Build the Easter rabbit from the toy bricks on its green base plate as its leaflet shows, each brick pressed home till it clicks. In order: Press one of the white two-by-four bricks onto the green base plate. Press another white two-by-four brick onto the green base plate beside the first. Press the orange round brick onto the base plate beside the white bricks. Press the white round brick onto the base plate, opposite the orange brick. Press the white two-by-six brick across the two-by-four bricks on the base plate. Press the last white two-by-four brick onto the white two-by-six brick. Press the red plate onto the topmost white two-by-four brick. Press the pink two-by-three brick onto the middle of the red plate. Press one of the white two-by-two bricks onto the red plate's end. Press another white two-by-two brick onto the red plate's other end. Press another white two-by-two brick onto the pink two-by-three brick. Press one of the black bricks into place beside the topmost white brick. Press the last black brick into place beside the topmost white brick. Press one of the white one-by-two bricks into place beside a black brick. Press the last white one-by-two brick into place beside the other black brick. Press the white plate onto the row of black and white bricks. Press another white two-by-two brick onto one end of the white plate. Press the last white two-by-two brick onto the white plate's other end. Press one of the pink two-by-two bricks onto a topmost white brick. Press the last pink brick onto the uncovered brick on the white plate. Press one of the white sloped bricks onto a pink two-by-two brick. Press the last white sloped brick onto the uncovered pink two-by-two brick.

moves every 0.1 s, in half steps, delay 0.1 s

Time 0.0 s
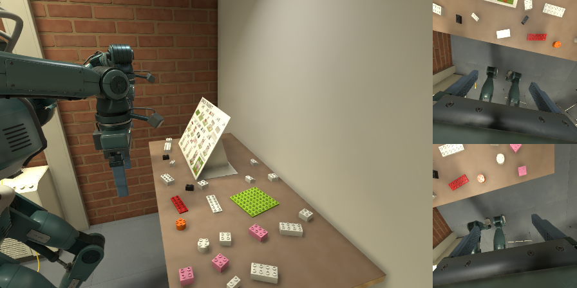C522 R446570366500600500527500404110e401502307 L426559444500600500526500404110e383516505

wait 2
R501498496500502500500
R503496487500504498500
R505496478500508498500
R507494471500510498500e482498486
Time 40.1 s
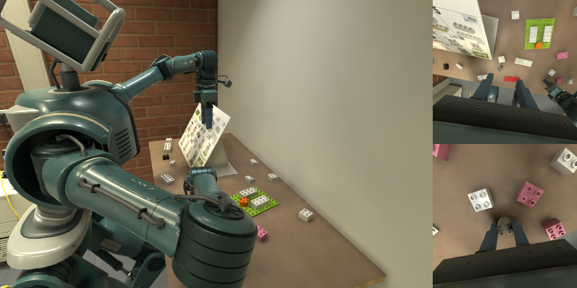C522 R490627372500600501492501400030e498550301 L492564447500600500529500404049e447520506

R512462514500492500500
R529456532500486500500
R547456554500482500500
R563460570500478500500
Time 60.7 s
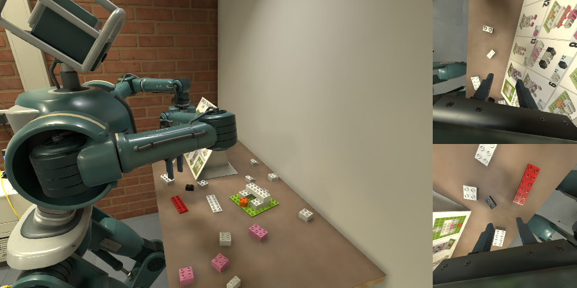C522 R458612446500600499446499416048e497545386 L462593499500600500596500528048e391544529

R457522558502540500500 L467556572500506500500
R466526546502534500500 L478554553502506500500
R479526530502526500500 L490546532
R487524520502516500500e484524517 L496536516500502500500
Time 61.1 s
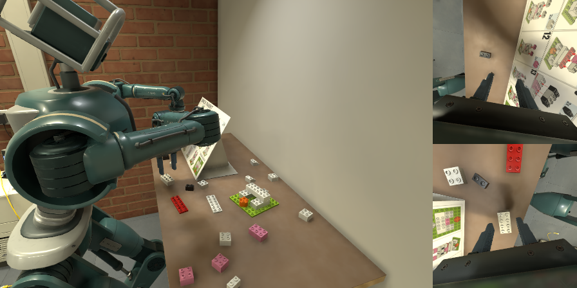C522 R451616457500600500426500433048e490547395 L456604513500600500597500524048e382547528

R492520510500508502500e495528503 L499520504
R497514505e498524500
R500508500e500518498
L500498500
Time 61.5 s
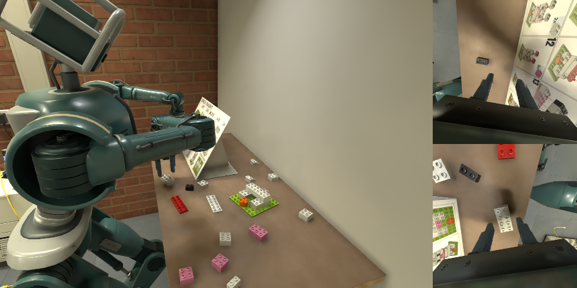C522 R449620459500600500421499439048e488553397 L455609515500600500597500523048e381547527

hold
hold
hold
hold
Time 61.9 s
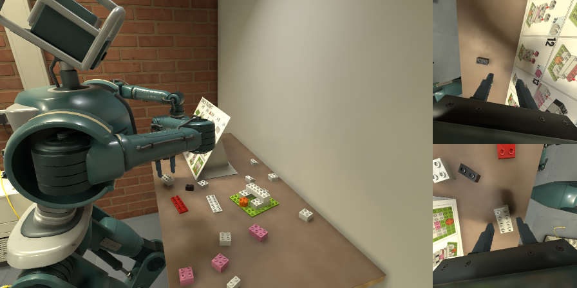C522 R449621459500600500421500439048e488554396 L455608515500600500597500523048e381547527

hold
R500512502
R502522501500502498500e496520501
R502528501e496522501
R502528500e498522499
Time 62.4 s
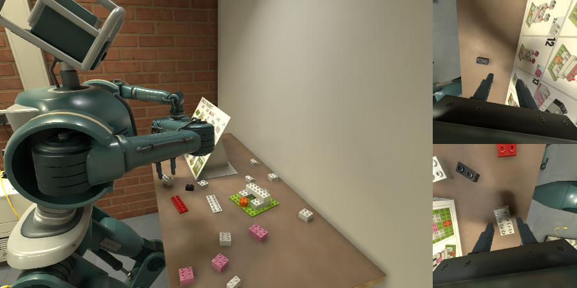C522 R449624459500600500420500439048e487555397 L455609515500600500597500523048e381547527

R500520500e498520499
R500512500e500510498
R500506500
hold
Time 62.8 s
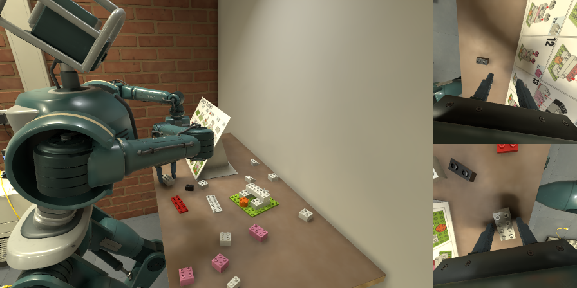C522 R449628459500600500420500439048e487559397 L455608515500600500597500523048e381547527

hold
R500500500502500500473
hold
R500500500500500500500
hold
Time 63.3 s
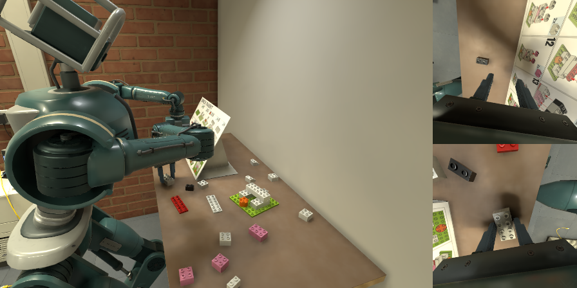C522 R449628459501600500420501440031e487559396 L455608515500600500597500523048e381547527

hold
R500500500
R502492500
R504478499
R515466494
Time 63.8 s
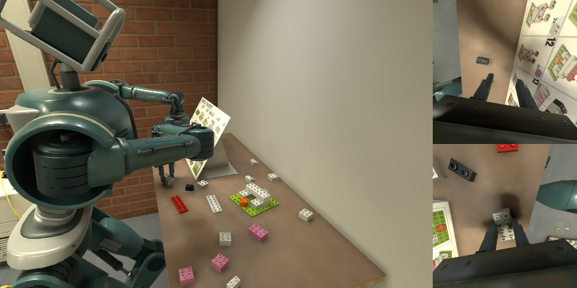C522 R449627459500600500420500439030e487559396 L455608515500600500597500523048e381547527

R534458487
R556458477500502500500
R575462470
R588466465500504500500
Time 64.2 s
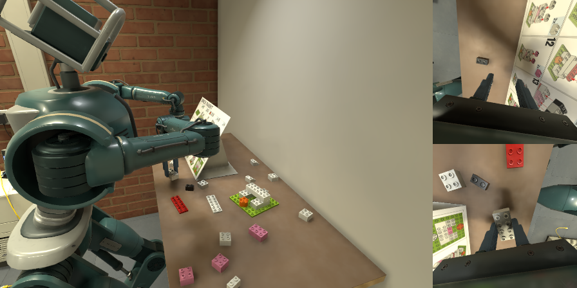C522 R456619457501600500420501440030e492554392 L455608515500600500597500523048e381547527

R594472464
R596476463498502500500
R598478463498502500500
R596482463500504500500
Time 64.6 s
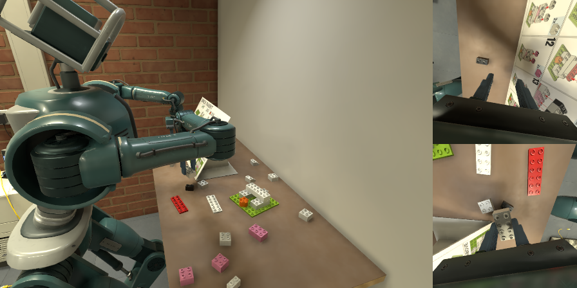C522 R475613449500600500419500441030e501550379 L455608515500600500597500523048e381547527

R596484463
R598486463500502500500
R596488465500504500500
R598490463
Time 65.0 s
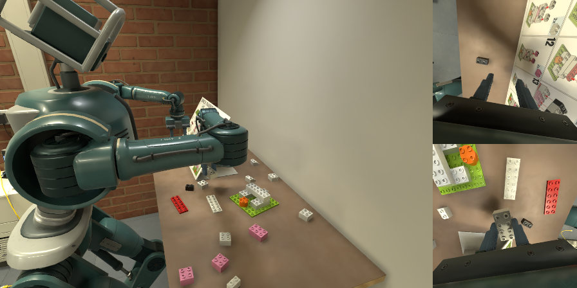C522 R498609441500600500418500443030e507548365 L455608515500600500597500523048e381547527

R596492463500502498500
R598494463500502498500
R598500463500504500500
R592506464
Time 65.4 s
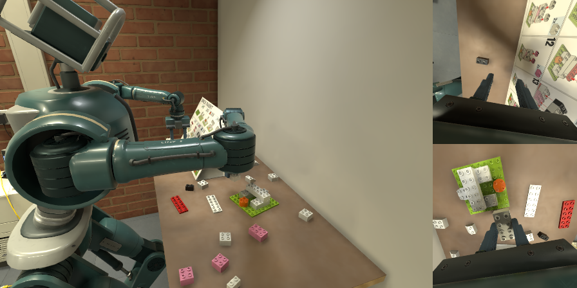C522 R516607434500600500417500445030e508547359 L455608515500600500597500523048e381547527

R577512470500502498500
R560514476500502498500
R542520485
R525520492
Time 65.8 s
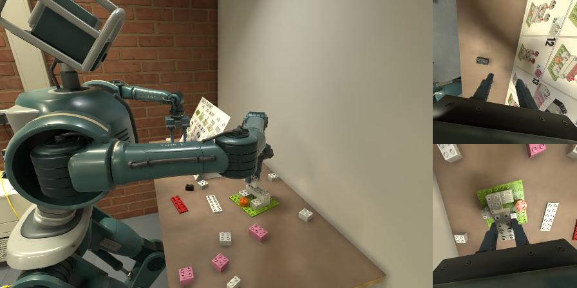C522 R534610427500600500415500447030e509549356 L455608515500600500597500523048e381547527

R512516497
R504510499
hold
R500502500
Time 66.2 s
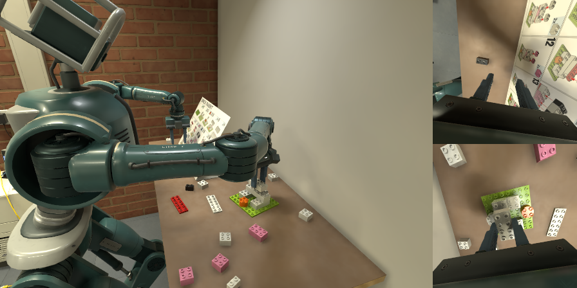C522 R537613426500600500415500447030e509551357 L455608515500600500597500523048e381547527

hold
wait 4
R500506506
R501512512
R502512508
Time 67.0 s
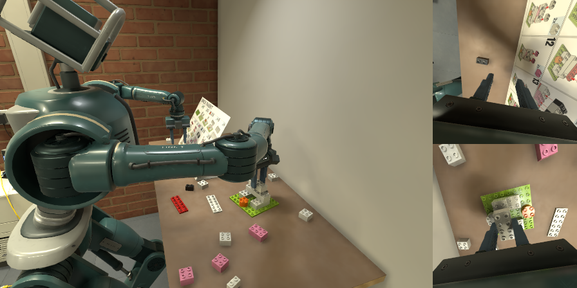C522 R537614427500600500415500447030e509551358 L455608515500600500597500523048e381547527

R502508500
hold
R500504498
R500504498
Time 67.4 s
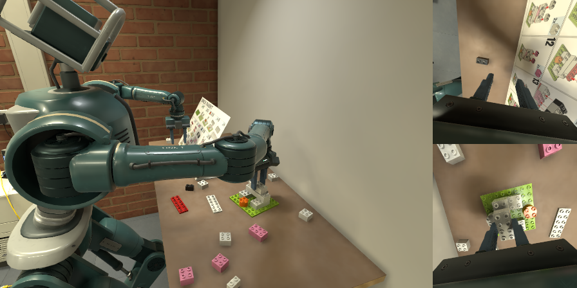C522 R537616427500600500415500447030e508552358 L455608515500600500597500523048e381547527

R501504498
R504504499
R504504501
R501504504
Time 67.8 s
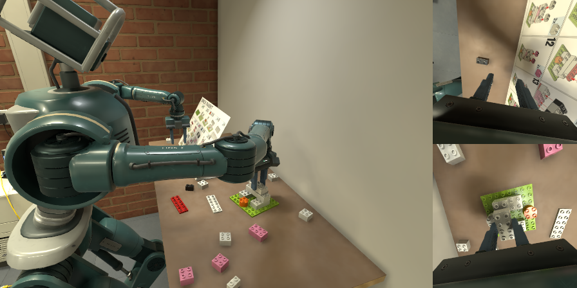C522 R537616427501600500415501447030e509552358 L455608515500600500597500523048e381547527

R497504503
R496510501
R498518499
R500526498
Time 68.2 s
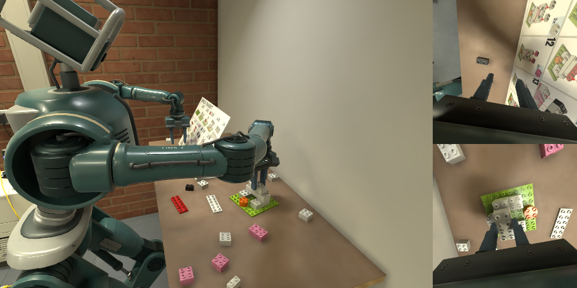C522 R537616427501600500415501447030e508552358 L455608515500600500597500523048e381547527

R500532498499500502500
R500534498
R500526498
R500514498
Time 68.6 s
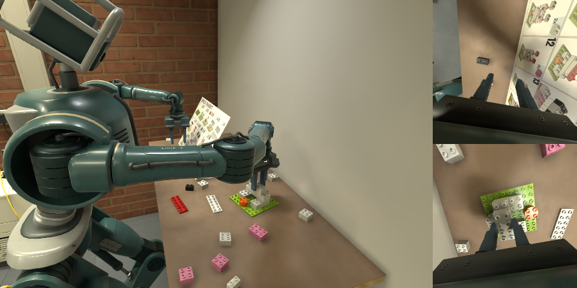C522 R537617427501600500415501447030e508553359 L455608515500600500597500523048e381547527

R500502498
R500500498
hold
hold
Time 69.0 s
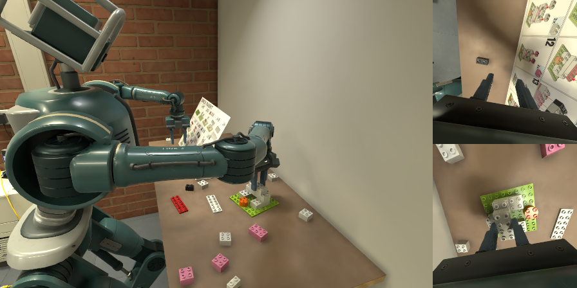C522 R537617427500600500415500447030e508553358 L455608515500600500597500523048e381548527

hold
R498500500500500500510
hold
R500500500
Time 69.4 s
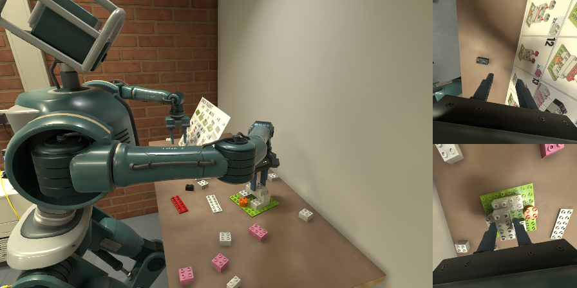C522 R537617427500600500415501447040e508553358 L455608515500600500597500523048e381547527

hold
R500498500
R500484500
R498468500
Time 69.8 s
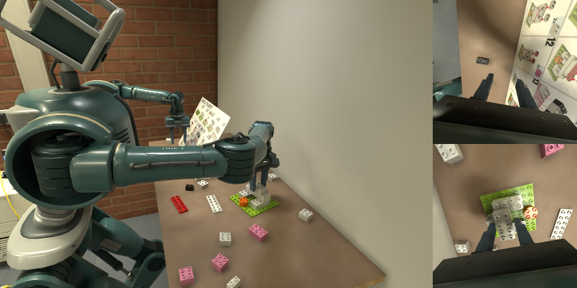C522 R537616427500600500415500447040e508552358 L455608515500600500597500523048e381547527

R481456499
R460452496498502500508
R430462493
R407478491500502500500
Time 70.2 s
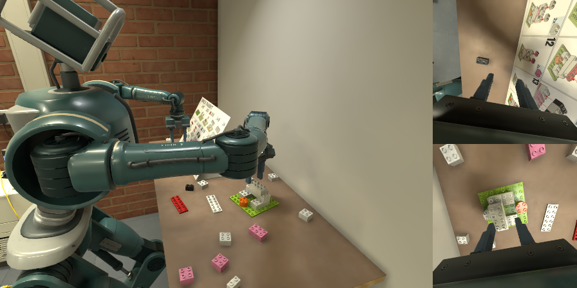C522 R531607427500600500415500447047e509548356 L455608515500600500597500523048e381547527

R394492490500502502500
R392500490500504502500
R390506491
R390510491
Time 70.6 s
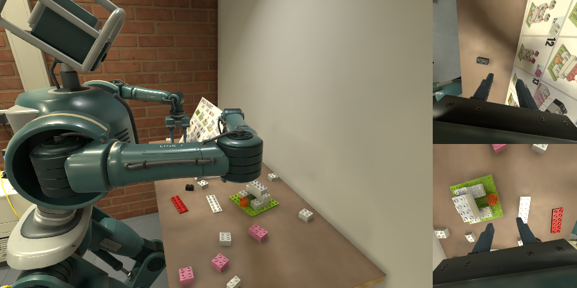C522 R509606425500600500414501449048e510546350 L455608515500600500597500523048e381547527

R390516491499502502500
R393520492
R392524490498504500500
R396528489
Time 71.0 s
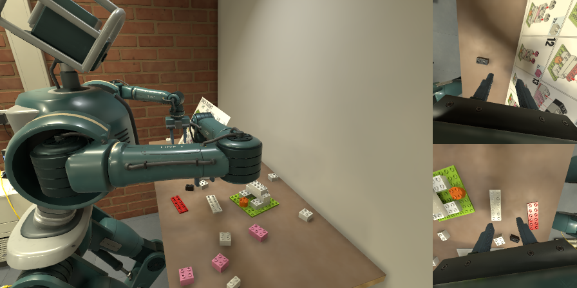C522 R484609422500600500413500451048e510548352 L455608515500600500597500523048e381547527

R411532492
R431534495500502502500
R451534496
R470530497
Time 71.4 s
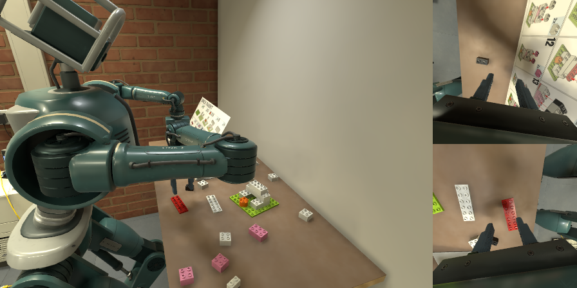C522 R468616421500600500412500452048e508553358 L455608515500600500597500523048e381547527

R483522498
R494514500
R498508500
R500506500
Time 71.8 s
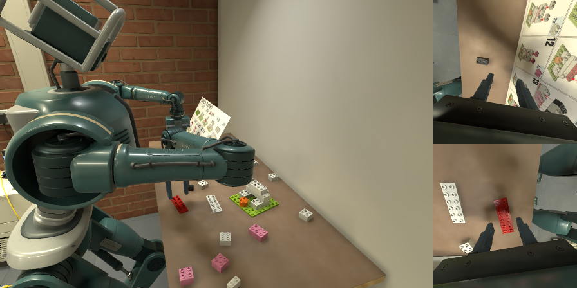C522 R466620420500600500412500452048e508555359 L455608515500600500597500523048e381547527

hold
hold
hold
R502512500
R502526500
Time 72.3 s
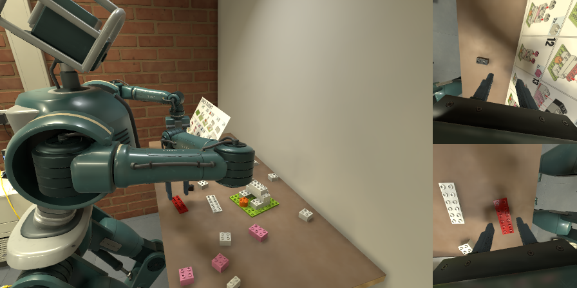C522 R466620421500600500412500452048e508555359 L455608515500600500597500523048e381547527

R502538500502502500500
R500540500
R500532500
R500518500
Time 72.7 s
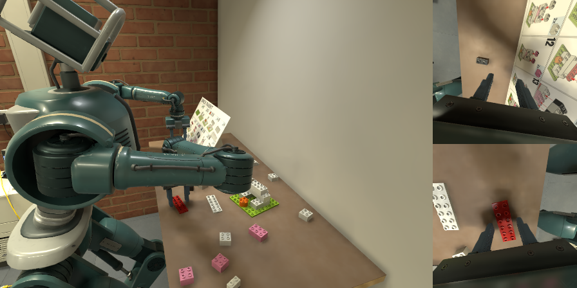C522 R466628420500600501412500453048e508559359 L455608515500600500597500523048e381547527

hold
hold
R500500500500500498472
hold
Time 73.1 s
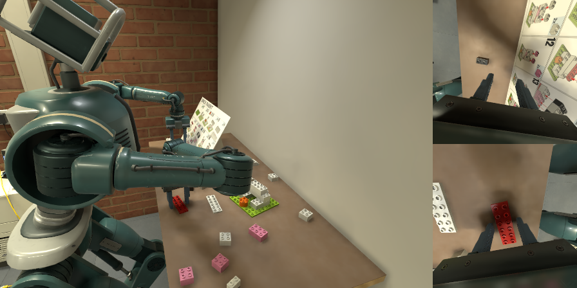C522 R466629420500600500412500453048e507560359 L455608515500600500597500523048e381547527

hold
hold
hold
hold
R502498500
